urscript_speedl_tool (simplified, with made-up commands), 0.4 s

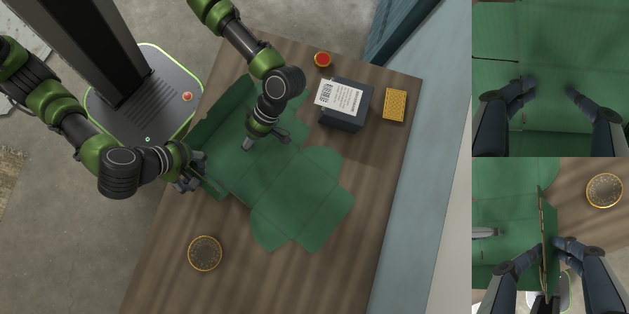R -101 809 122, 32 93 -15, -61 9 -78, 9, tips 0 -16 146, 12 10 145, -12 12 146. L 55 910 251, 1 100 0, -65 0 -76, 46, tips 0 33 146, 12 -31 147, -12 -31 147. Base. Camera 929, -1 98 21, 100 1 0

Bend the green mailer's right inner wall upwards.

right: speedl(in_tool([0.016, 0.016, -0.048, 0.02, -0.01, -0.01]), a=5)
right: rq_move(232)
right: set_thumb([0.000, 0.000, 0.000])
right: set_index([0.000, 0.006, 0.003])
right: set_middle([0.000, 0.006, 0.002])
left: speedl(in_tool([-0.001, 0.001, -0.001, 0.00, 0.00, 0.00]), a=5)
left: rq_move(149)
left: set_thumb([0.000, 0.000, 0.000])
left: set_index([0.000, -0.003, 0.000])
left: set_middle([0.000, -0.004, 0.000])
set_base([0.000, 0.000, 0.000])
